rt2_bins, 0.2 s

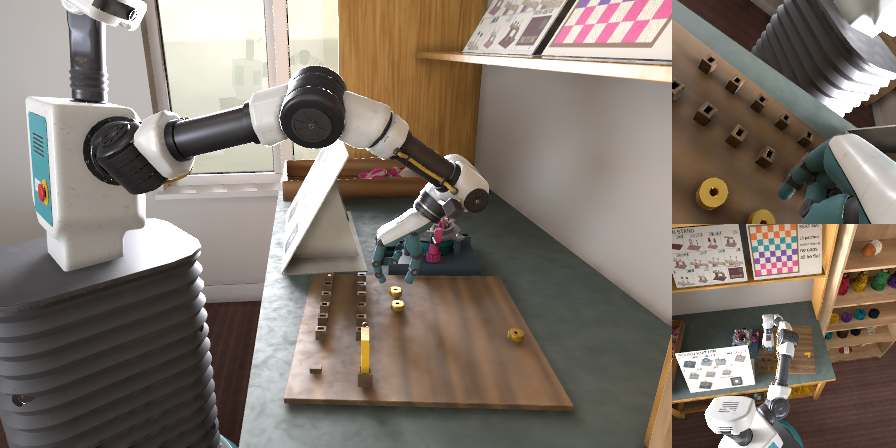R 410 -463 52, 0 0 -100, -71 71 0, 21, tips 15 21 125, 15 72 125, 6 43 74, -10 40 66, -21 39 59. Base. Camera -241 -1035 477, 62 71 -34, 75 -66 -2

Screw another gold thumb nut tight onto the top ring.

0 128 128 127 128 128 128 198 128 128 128 128 128 128 128 128 128 128 128 128 128 128 128 128 128 128
